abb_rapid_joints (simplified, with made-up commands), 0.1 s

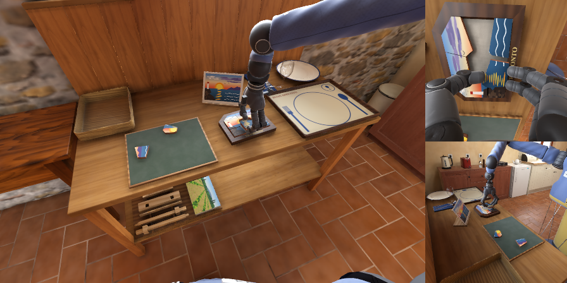R joints 112 34 -124 108 -64 11 -38, 742 -198 50, 0 1 -100, -95 -32 0, 39, tips 0 -32 159, 15 29 160, -15 30 160. Torso joints 583. Camera 135 -10 626, 66 -3 -75, -5 -100 0
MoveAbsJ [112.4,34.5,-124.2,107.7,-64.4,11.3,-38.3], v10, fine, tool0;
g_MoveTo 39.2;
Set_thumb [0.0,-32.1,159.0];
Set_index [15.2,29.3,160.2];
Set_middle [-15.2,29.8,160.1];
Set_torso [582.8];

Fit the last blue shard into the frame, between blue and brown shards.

MoveAbsJ [112.2,34.6,-124.2,107.6,-64.6,10.6,-39.6], v60, fine, tool0;
g_MoveTo 24.3;
Set_thumb [0.0,-25.2,156.2];
Set_index [15.2,24.4,158.4];
Set_middle [-15.2,23.8,158.1];
